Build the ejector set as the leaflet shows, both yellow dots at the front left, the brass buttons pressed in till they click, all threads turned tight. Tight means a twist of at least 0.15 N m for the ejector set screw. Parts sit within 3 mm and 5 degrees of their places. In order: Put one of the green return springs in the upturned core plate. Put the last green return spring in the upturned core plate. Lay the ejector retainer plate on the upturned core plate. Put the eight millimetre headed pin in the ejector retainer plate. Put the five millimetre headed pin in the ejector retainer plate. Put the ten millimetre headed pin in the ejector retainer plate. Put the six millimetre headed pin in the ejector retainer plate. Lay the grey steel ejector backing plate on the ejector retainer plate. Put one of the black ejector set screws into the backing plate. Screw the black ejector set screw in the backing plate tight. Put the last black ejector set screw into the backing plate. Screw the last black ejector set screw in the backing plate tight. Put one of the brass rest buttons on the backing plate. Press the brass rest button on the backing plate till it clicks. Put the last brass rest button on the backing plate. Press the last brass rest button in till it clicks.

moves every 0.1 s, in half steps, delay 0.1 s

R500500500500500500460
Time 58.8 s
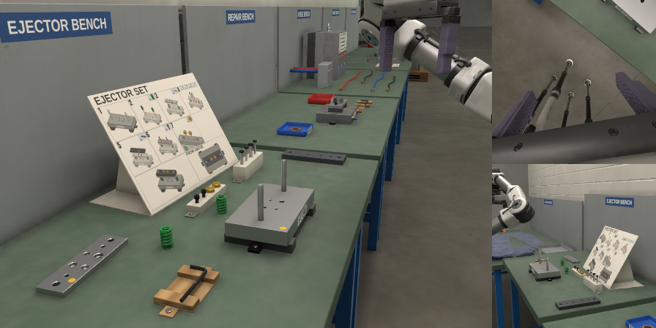C519 R568528428497600491455507589110e580512514

R493506504499502503460
R480514513501506509460
R463528527503514515500
R446540538504520521500
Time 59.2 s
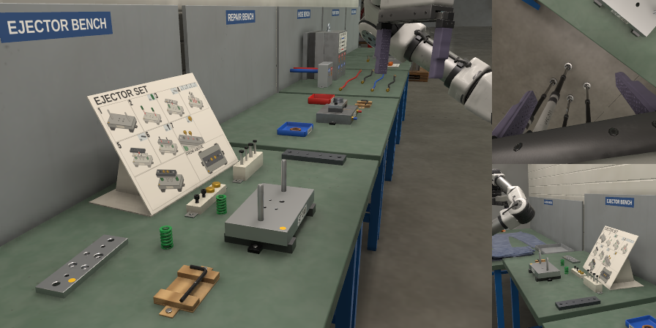C519 R566530429494599491457505590109e581512515

R429552549503524529460
R416562558501528535465e530540550
R410566564499530539500
R407568563497530540500
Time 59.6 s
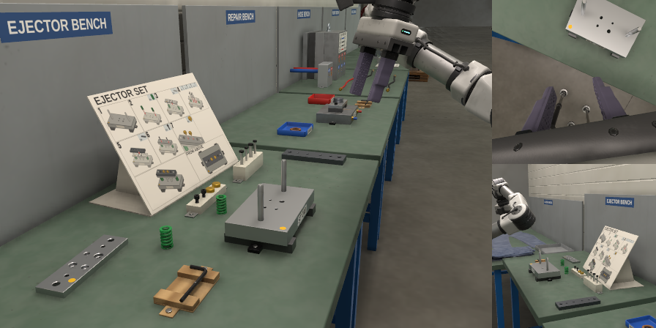C519 R549542441470595497475496597045e586518524

R407566563496530541500
R409564565494530542500
R417558559494526538500e531554537
R430548551493520533500e523554528
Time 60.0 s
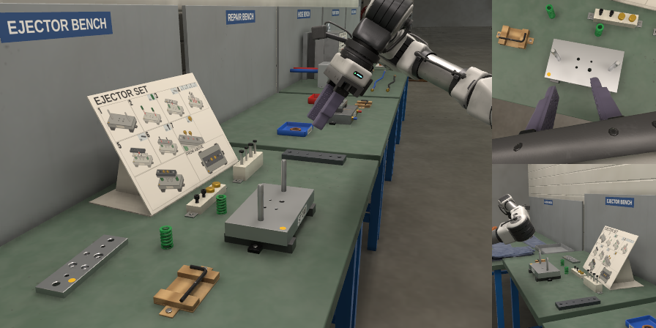C519 R532554453447585502495495600045e595528534

R446536538493516526500
R463526524496510519500
R478514514498506511500
hold
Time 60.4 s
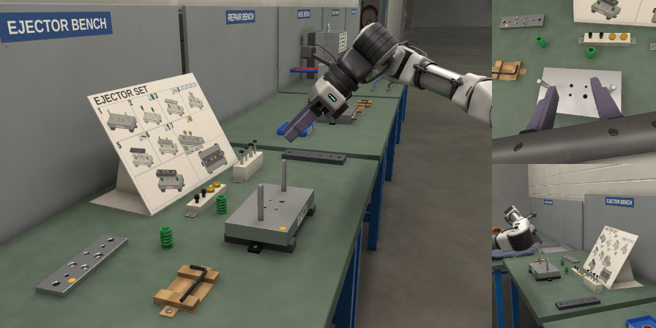C519 R521563461432573506508499600045e598537538

hold
hold
hold
R489510505501500497500
R477522513499502496500
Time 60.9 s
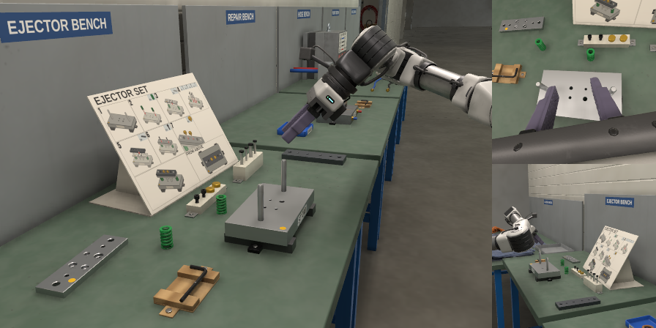C519 R519563462431572506509500600045e599538539

R461536521499502491500
R448546527498504487500
R434560534496504483500
R424570541497504481500
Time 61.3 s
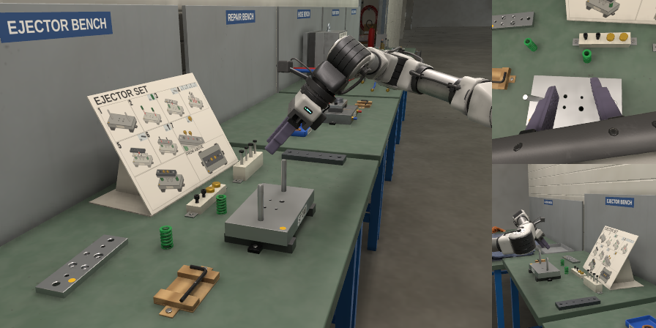C519 R510572467437577507511500599045e596541538

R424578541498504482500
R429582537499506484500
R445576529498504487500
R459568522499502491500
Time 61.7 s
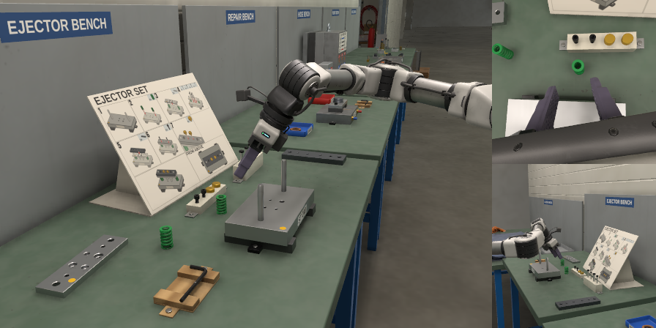C519 R494588475448585508514500599045e590548535

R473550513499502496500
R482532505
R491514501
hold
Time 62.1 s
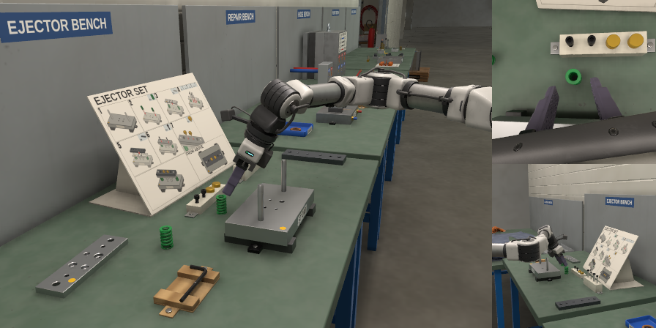C519 R489598477451587508515499599045e586553533

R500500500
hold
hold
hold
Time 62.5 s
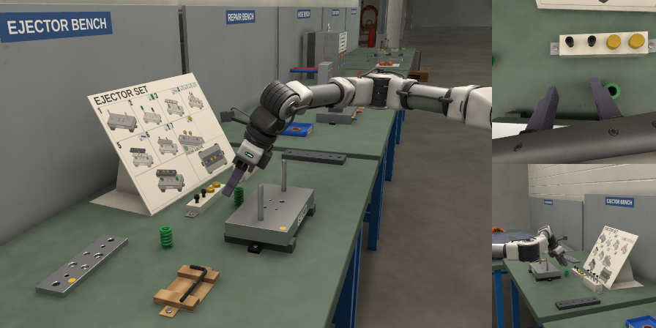C519 R489598477451587508515499599045e586553533

R504488507499496498500
R508476516499488498500
R511466528496476498500
R515468533495462496500
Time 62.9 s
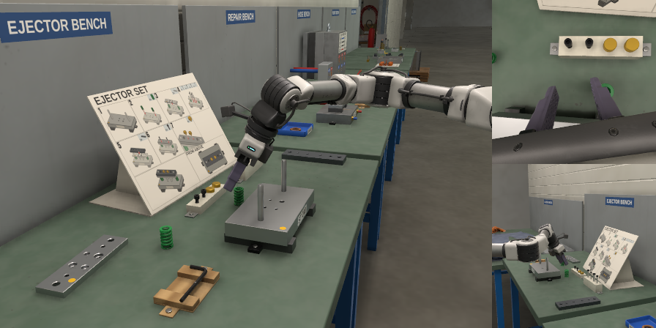C519 R490596479451587506512500599045e588552534

R516480535493446497500
R516496532493436500500
R515512531492430505500
R515520526490428511500
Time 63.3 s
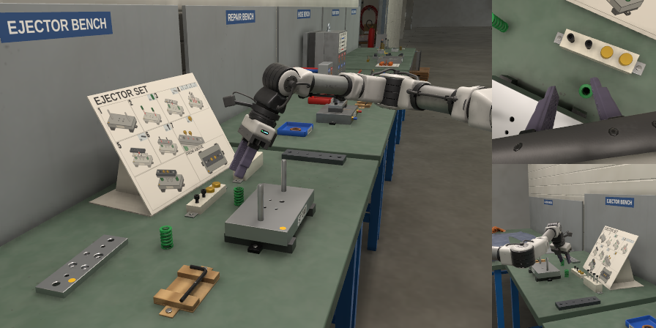C519 R493592487455587482470504595045e597555540

R514526525489432517500
R513524523489436519500
R510522519490446521500
R508518516492456520500
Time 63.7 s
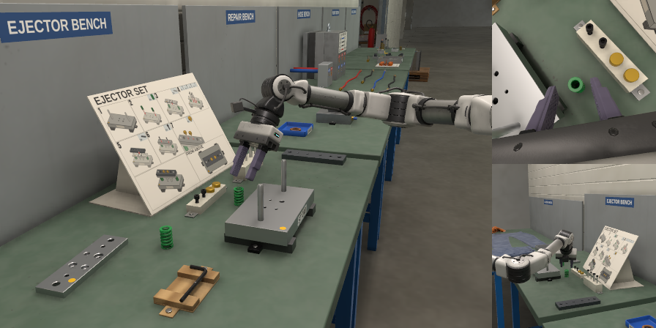C519 R496597492461580455429505570045e605568542

R507512510494470513500
R504508507497482509500
R501504502499490506500
hold
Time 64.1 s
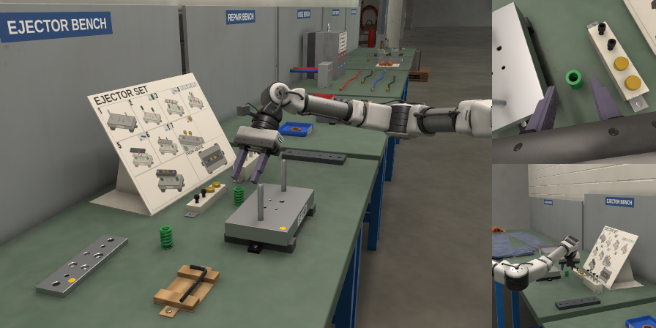C519 R498599494463574444416500555045e606576541

hold
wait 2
R496510493
R491522487499502498500
R485534477
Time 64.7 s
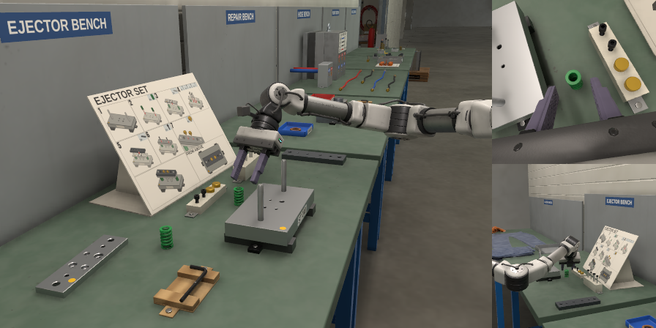C519 R497600493464574444416499554045e606576540

R482540473
R485534477
R489524483
R493512490
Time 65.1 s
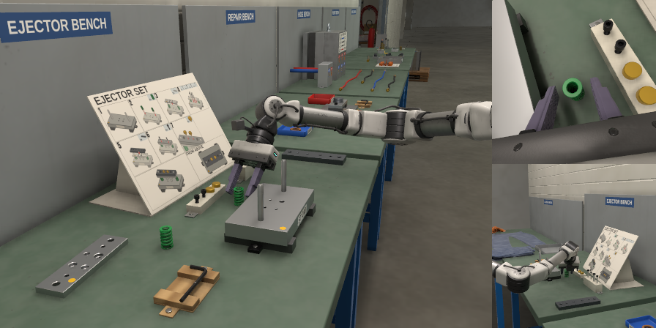C519 R494607488464574444416501555045e603580538

hold
hold
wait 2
R501500502500500500460
R501500502500500500460
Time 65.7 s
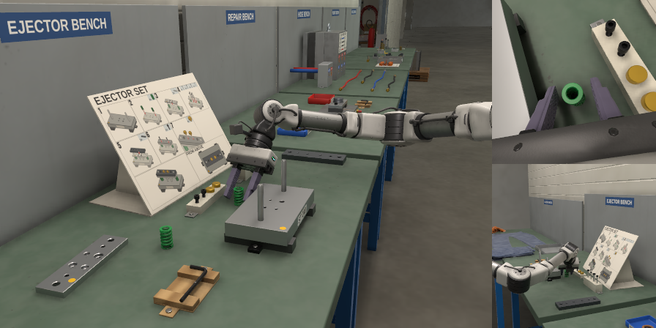C519 R493609487464574444416500555045e602580538

R500500500500500500460
R500500500500500500461
hold
hold
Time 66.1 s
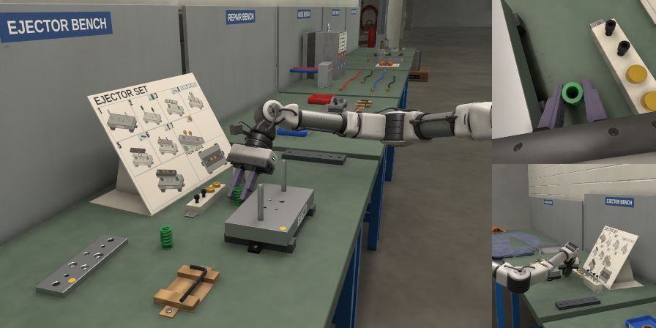C519 R493609487464574444416500555024e602580538

R500492500
R500474500
R505450497502506499500
R514426493503512498500e509468513
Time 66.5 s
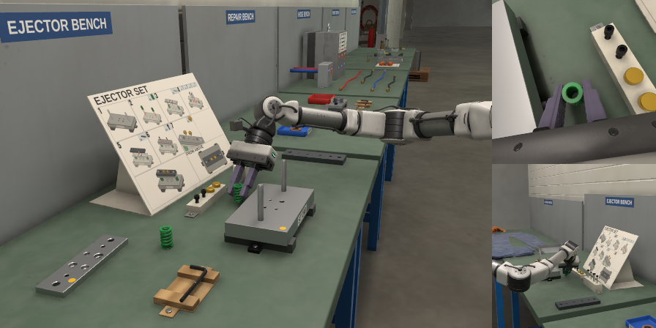C519 R493607487464574444416500555024e602579538

R528412489505524497500e521452522
R544408483504538495500e538442528
R560414478504550495500e551434531
R571426473503560498500e556436528
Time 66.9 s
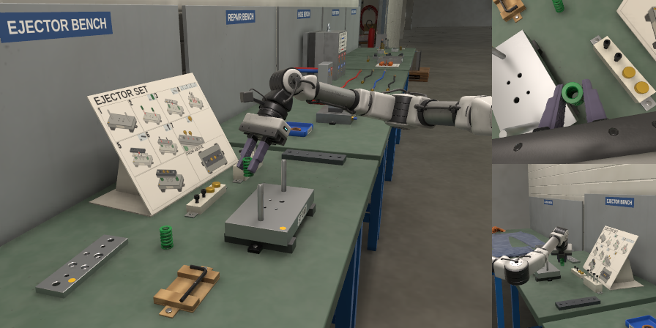C519 R499590485456577453427500569024e607569542

R572442472501564502500
R567452475497560507500
R550470481497546507500
R530496487496528505500
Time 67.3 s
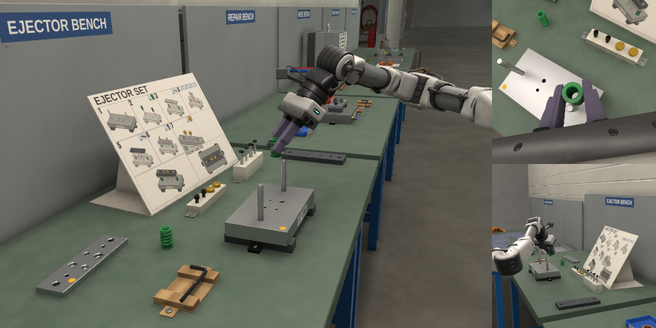C519 R515575479437575479467499594024e618556547

R513510494497512502500
R504508499497504499500
hold
hold
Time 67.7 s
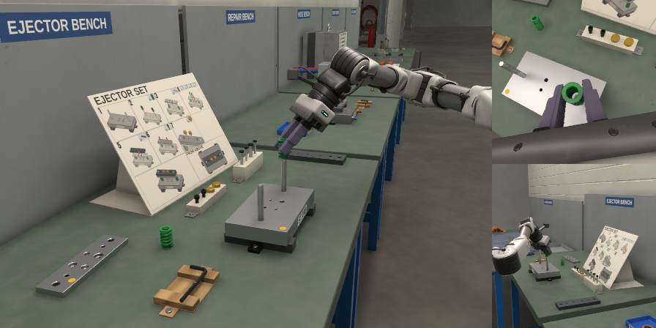C519 R518576478435574483476500597024e620555548

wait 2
R502508499
R501518497
R501524497
R500528500
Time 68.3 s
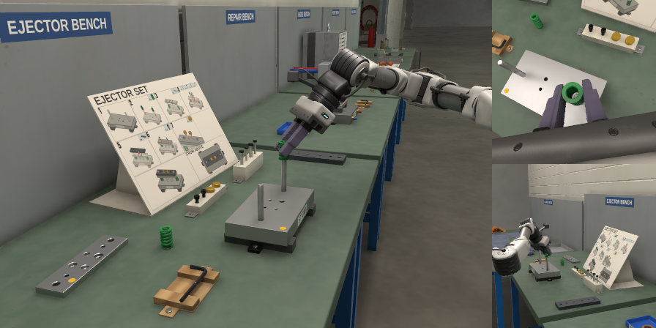C519 R518577478435574483475500597024e620556548

R500542500
R500556500
R500560500
R500556500
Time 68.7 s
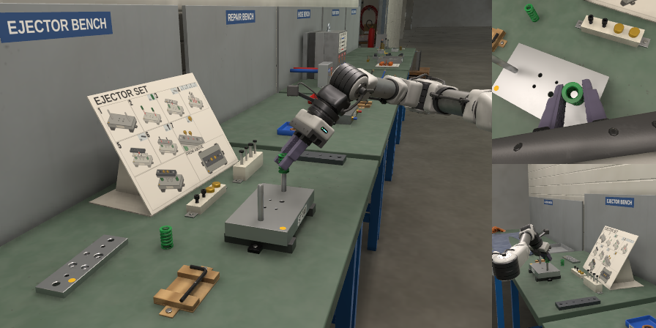C519 R518586478435574483475500597024e622561548

R500542500
R500528500
R500514500
hold
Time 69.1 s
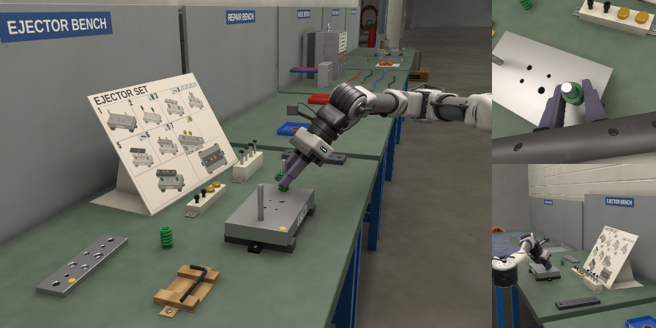C519 R518595478435574483475500597024e623567547

hold
R500500500502500499521
hold
hold
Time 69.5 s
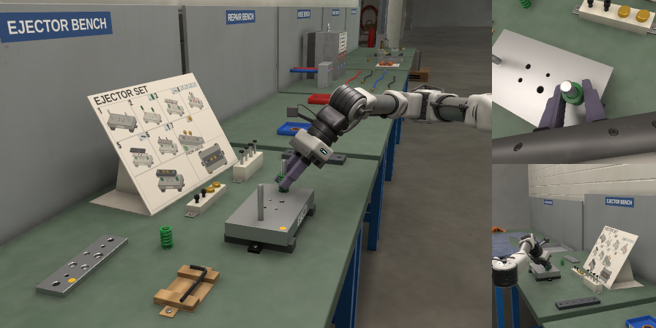C519 R518596478435574484475500597024e623567547

hold
hold
hold
R503492501
R506478501
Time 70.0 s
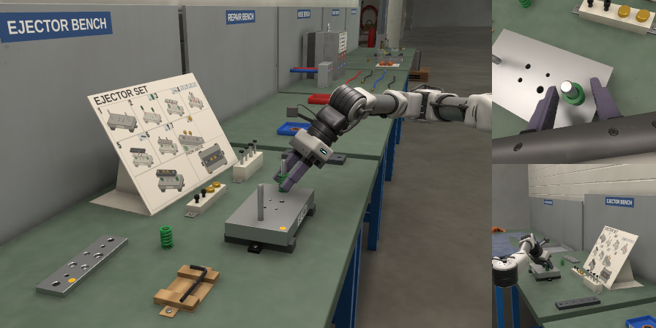C519 R518596478435575484475500597045e623567547

R503462501
R498448497500502500500
R471450488500506500500
R433466475499512498500
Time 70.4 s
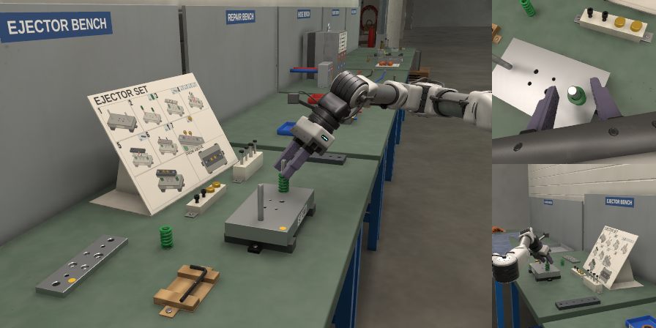C519 R518587477435574485476500597045e622562548

R403482465499514498500
R390486460500516500500
R389488458502518499500
R392492452502518499500
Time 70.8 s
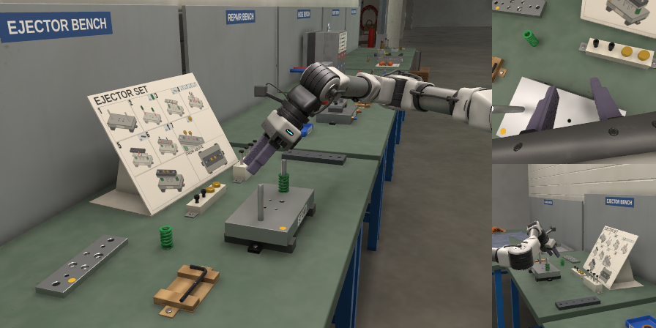C519 R498583470435575491487500599045e601556541

R399506442500518500500
R412524428501520502500
R430542419501522502500
R446552414499522503500
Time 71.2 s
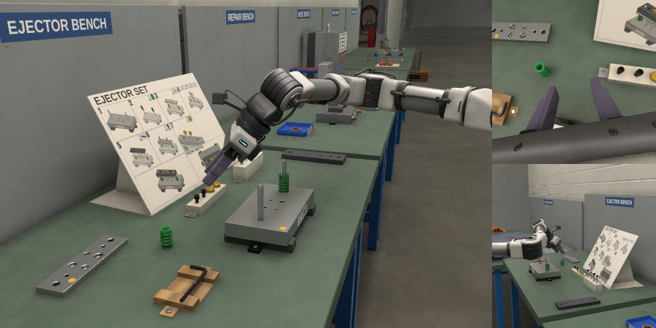C519 R480584459435576499499500600045e578552526

R456554419499520503500
R465552432501516502500
R471542452501512502500
R477530477
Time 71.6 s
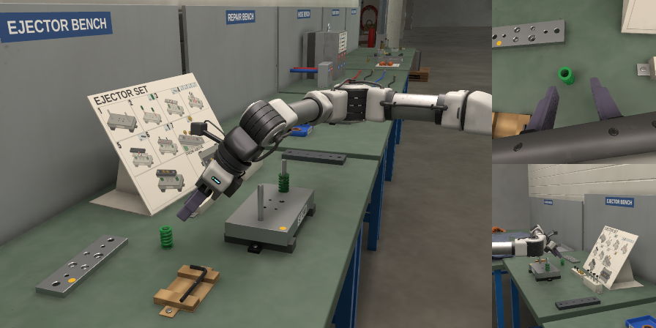C519 R469596441434575509514500599045e563556509

R486520493
R493510500
hold
hold
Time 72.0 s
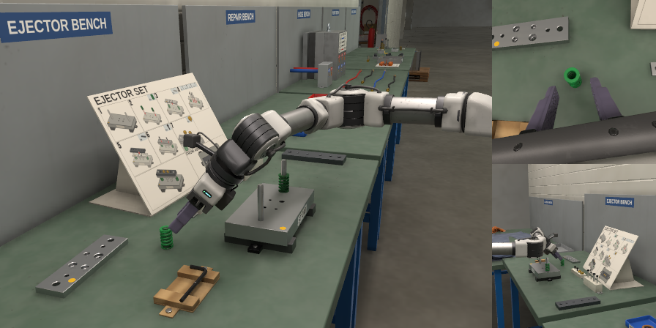C519 R466599439434575510515500599045e560558505

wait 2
R491508501
R479520502
R471534503500502500500
R467540505
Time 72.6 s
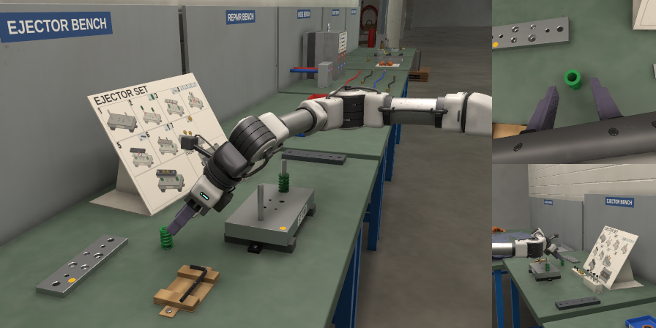C519 R465601439434575510515500599045e560559504

R472534504
R478522503
R489510502
hold
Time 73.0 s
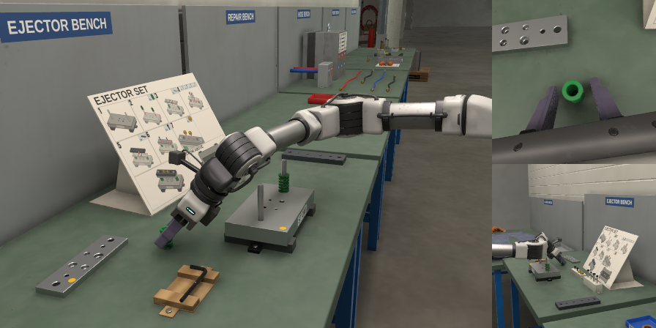C519 R458608440434575511516500599045e558562500

R500500500
hold
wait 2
R500500500498500501460
R500500500498500501460
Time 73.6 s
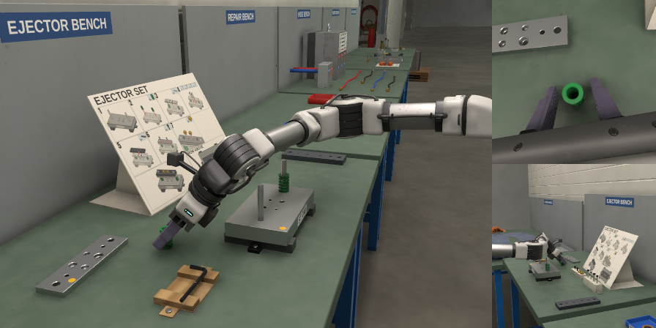C519 R458609440434575511516500599045e558563500

R500500500500500500460
hold
hold
R500502500500500500468
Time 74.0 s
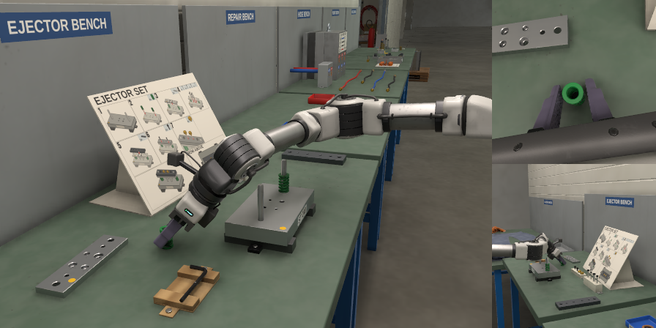C519 R458609440434574511516500599025e558563500

hold
hold
R502492499
R504476499
R517456501
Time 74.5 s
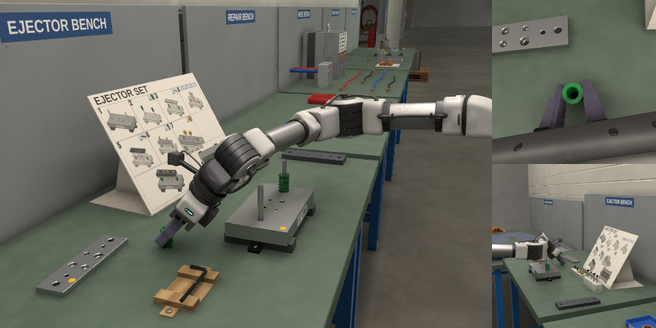C519 R458608440434574510516500599023e558563500

R540440503
R561432505
R575428506500502500500
R583428506
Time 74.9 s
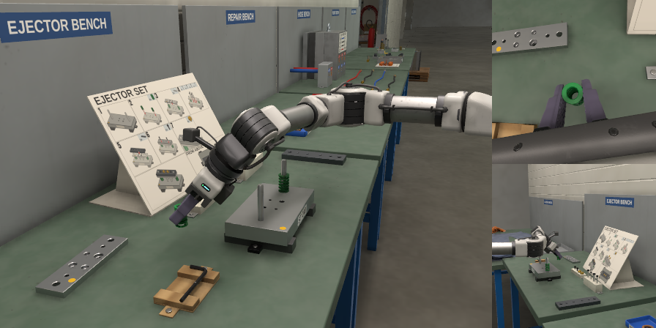C519 R466597440434574510516500599023e561557505

R590432506502502499500
R593438506502502499500
R597442506
R594450505500502500500
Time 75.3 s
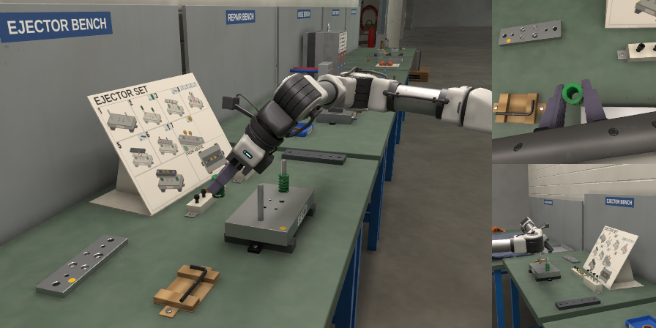C519 R486581441434574512517500598023e566550514

R587458505500504500500
R567476504
R540500503
R518510502
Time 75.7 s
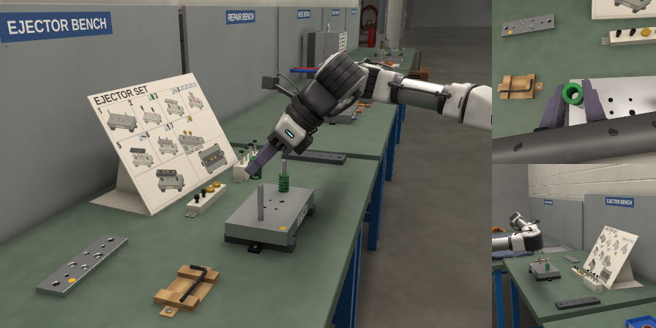C519 R503574442434574512519500598023e571545519

R506508501
hold
hold
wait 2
R500508500
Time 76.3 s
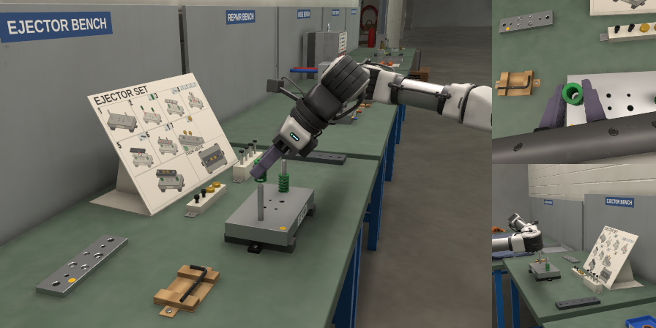C519 R504576443434574513519500598023e572546520

R499518498
R499524498
R500528500
R500540500
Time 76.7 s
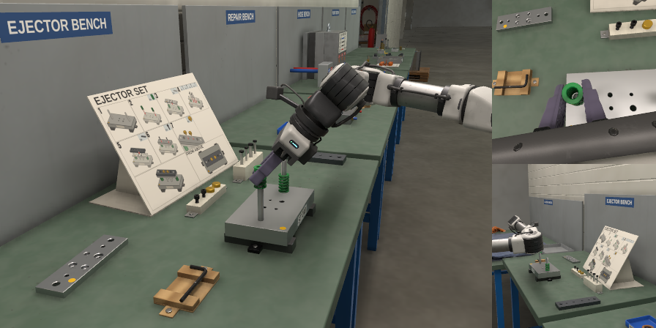C519 R504579442434574513519500598023e572547520

R500554500
R500560500
R500558500
R500544500
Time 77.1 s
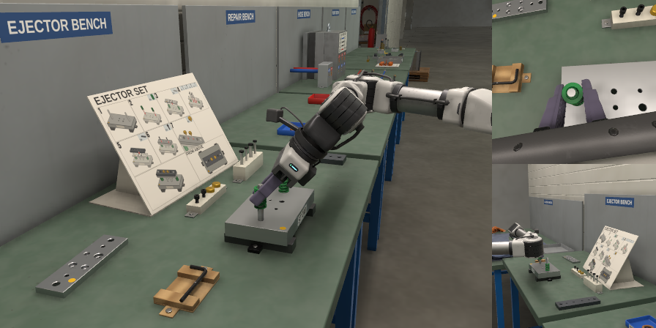C519 R504589442434574513519500598023e572553521

R500530500
R500514500
hold
hold
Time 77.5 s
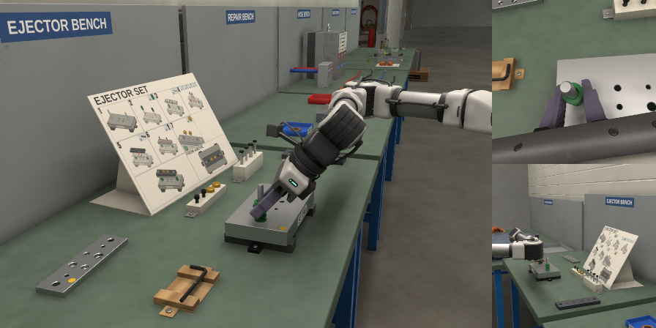C519 R504596442434574512519500598023e572556521

R500500500500500500540
R500500500500500500540
R502500499500500500540
R502500499502500499540
R500500500502500499540
R498500501500500500535
hold
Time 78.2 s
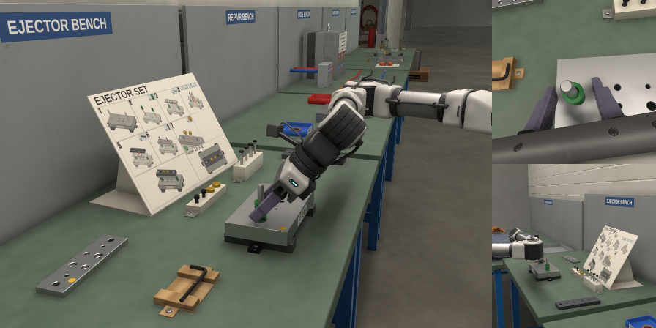C519 R504596442434574513519500598048e572556521

hold
hold
hold
R502496499
R504484499
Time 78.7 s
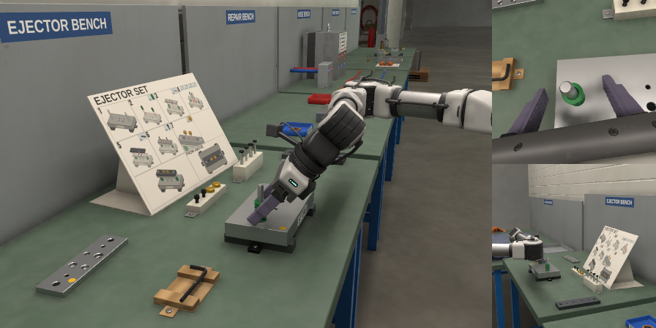C519 R504596442434574513519500598076e572556521

R506470498
R503458498504494495500
R498454497510488489500
R478472495517474479500
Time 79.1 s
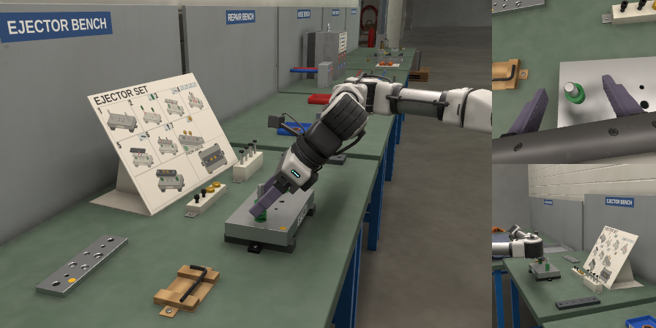C519 R505592442434574513518500598076e572553521

R458496494524460470500
R443510494526448464500
R441512493524444460500
R441512493522440461500
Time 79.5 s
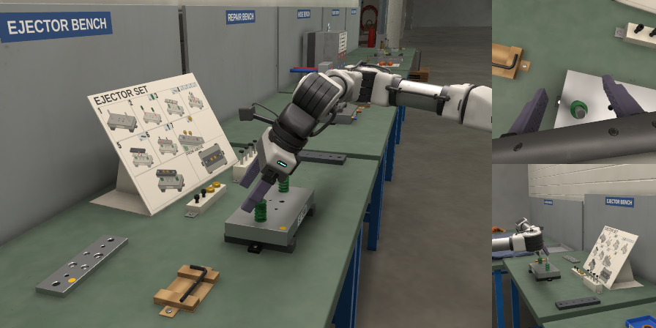C519 R499588441445583510495484599076e569546516

R441512493521438462500
R441510493516436463500
R441510493512434463500
R442510495507436467500
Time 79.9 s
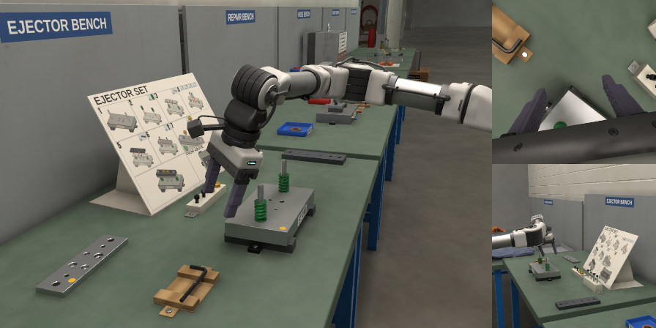C519 R486590440468594506449477583076e561543504

R445510496504438469500
R453508497500446474500
R460506497498456479500
R471504500498470487500
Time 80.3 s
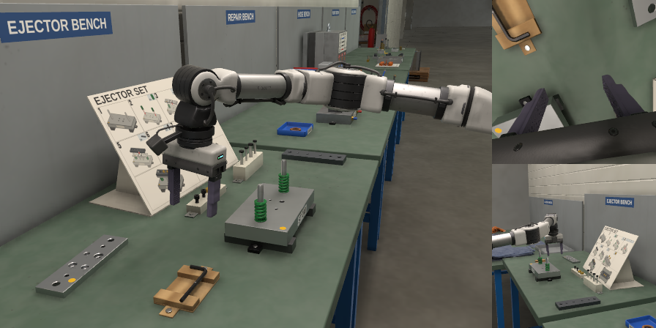C519 R473592439493600501411493546076e553544487

R481502500500480493500
R491502501501490497500
hold
R498500501500500500500
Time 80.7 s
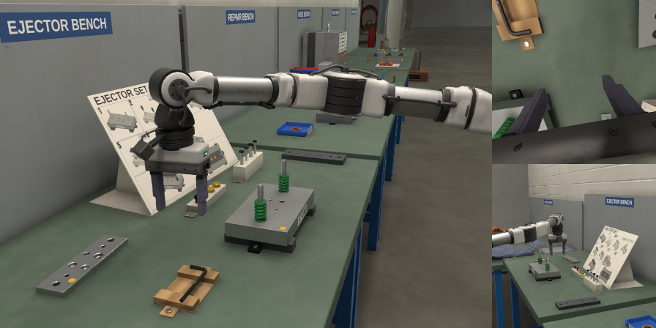C519 R469593439500600500405500531076e550545477

hold
hold
hold
B503504500
B508511500
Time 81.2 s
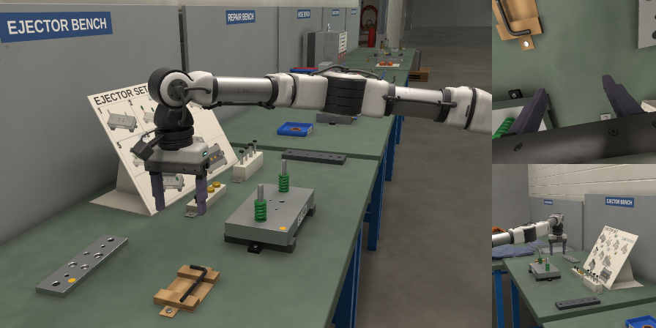C519 R468593439500600500405500531076e550545476

B514520500
B519527500
B523533500
B526537500
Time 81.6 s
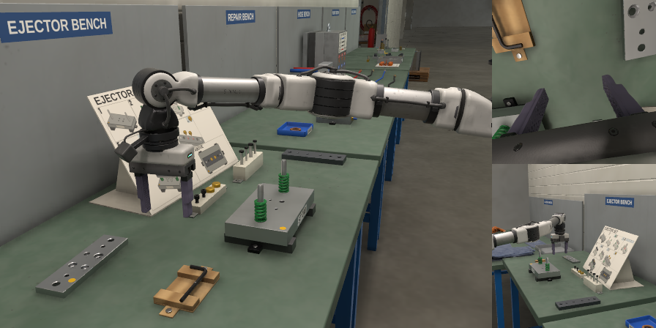C519 R462593436500600500405500531076e542545473

B527539500
B527539500
B526537500
B523533500
